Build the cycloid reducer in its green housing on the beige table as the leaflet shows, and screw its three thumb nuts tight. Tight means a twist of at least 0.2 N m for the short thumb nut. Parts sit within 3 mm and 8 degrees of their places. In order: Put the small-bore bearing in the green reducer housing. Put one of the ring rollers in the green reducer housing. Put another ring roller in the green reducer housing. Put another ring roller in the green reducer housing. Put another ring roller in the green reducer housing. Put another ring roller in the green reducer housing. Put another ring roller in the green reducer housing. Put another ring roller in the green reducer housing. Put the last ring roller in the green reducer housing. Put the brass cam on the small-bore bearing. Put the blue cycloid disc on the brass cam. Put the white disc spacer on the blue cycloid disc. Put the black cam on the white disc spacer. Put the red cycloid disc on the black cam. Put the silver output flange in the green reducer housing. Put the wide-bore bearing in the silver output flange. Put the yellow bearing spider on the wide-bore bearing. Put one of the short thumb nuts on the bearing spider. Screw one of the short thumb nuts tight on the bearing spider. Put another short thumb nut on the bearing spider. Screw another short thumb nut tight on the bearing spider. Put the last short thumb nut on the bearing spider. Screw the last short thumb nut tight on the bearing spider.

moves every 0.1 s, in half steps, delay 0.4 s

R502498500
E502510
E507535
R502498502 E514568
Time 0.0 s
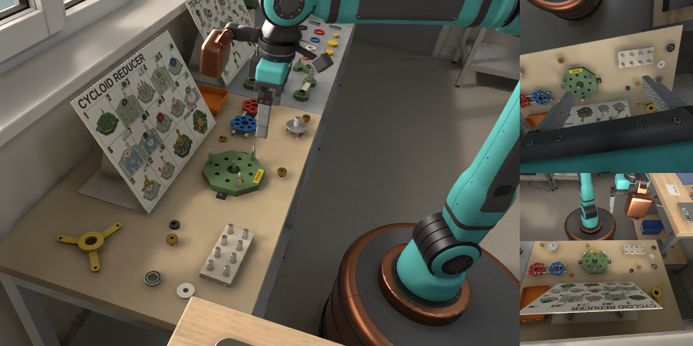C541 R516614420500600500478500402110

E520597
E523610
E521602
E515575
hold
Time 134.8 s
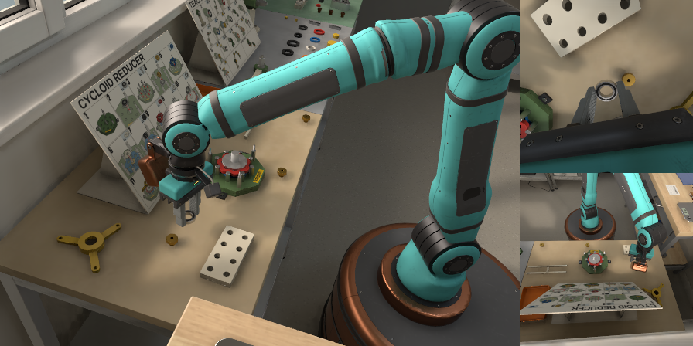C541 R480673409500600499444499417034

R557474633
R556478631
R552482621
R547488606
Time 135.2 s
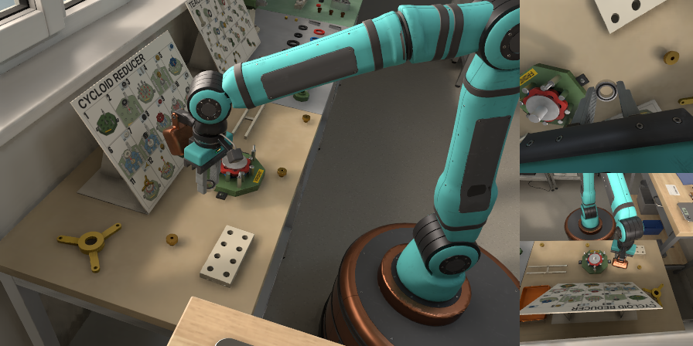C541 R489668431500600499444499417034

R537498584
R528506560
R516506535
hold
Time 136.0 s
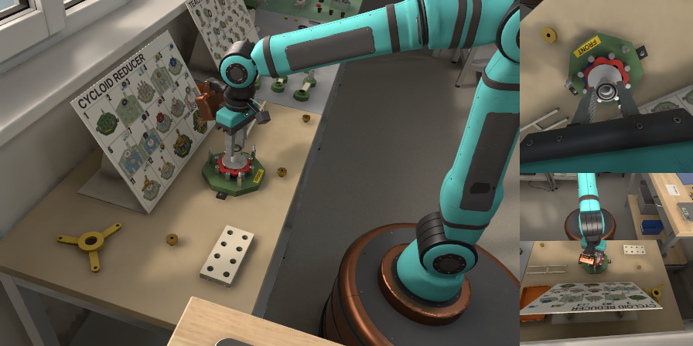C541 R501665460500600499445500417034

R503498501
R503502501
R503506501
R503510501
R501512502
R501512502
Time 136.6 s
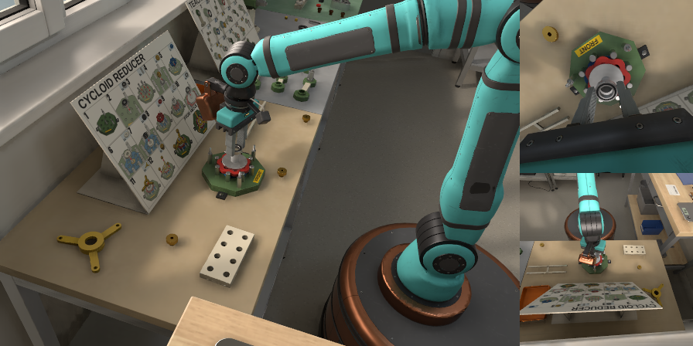C541 R501666461500600500445500417034

R500512500
R503514501
R502512499
R503510501
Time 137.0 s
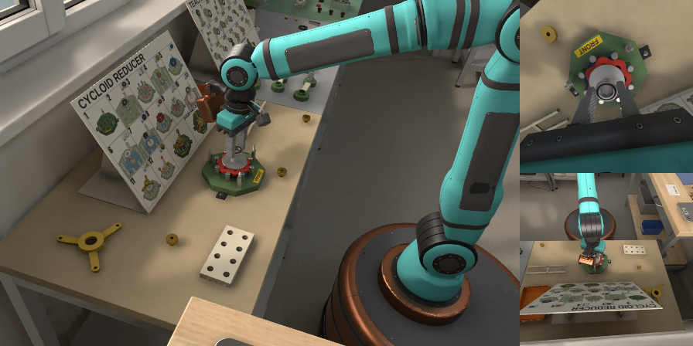C541 R502668461500600500445500417034

R503510501
R503510501
R503510501
R503512501
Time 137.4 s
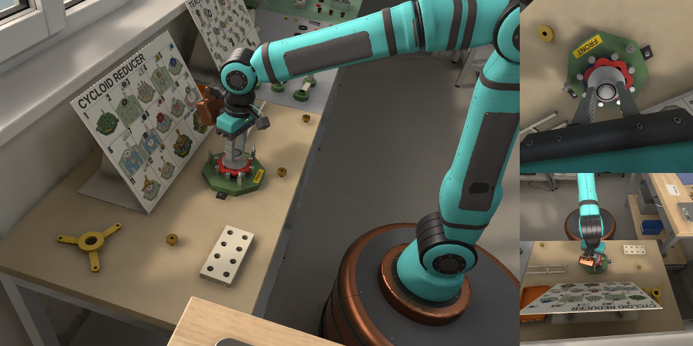C541 R501670461500600500445500417034

R503512501
R503510501
hold
hold
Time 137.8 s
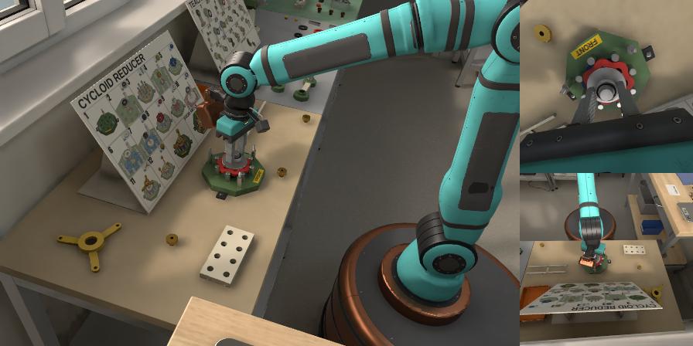C541 R501672461500600500445500417034

hold
hold
R503498501500500500510
R503498501500500500508
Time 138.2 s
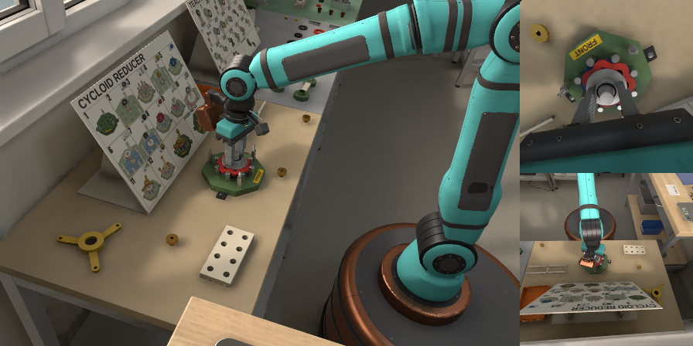C541 R501674461500600500445500417034

hold
hold
R501484497
R500462493
R497438473501498502500
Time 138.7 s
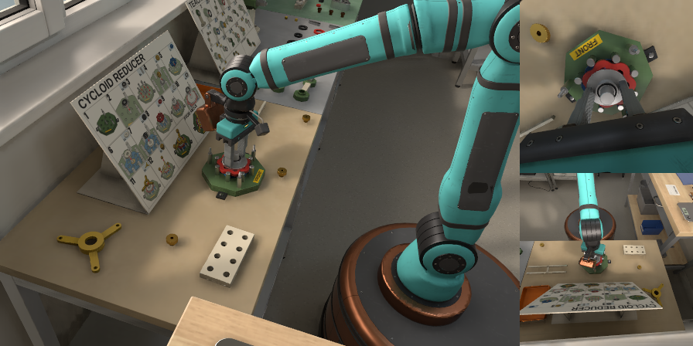C541 R502674461500600500445500417042

R491420446501496502500
R481420417500492500526
R470434393500488500500
R460452381500484500500
R449468376500482500500
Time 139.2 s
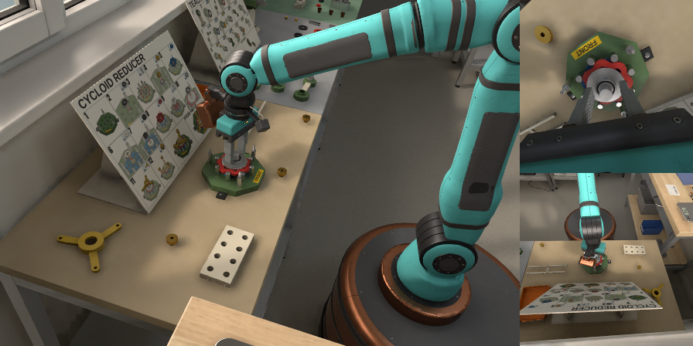C541 R501670460500600500445500417042

R439480376500480500500
R429492379499478498500
R422502385497476499500
R414508390498474501500
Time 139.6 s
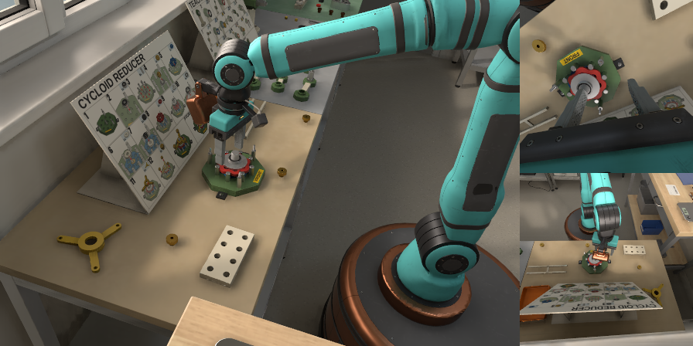C541 R497658445500600501449500414068

R406514399498474501500
R398520405498474501500
R392526415498474501500
R388532422498476501500
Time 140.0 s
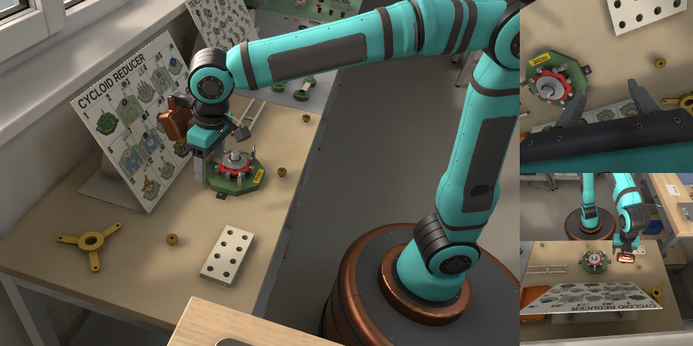C541 R486656426500600501460501408068

R384534432498476501500
R381538440498478500500
R380544450500480502500
R378548459500484502500
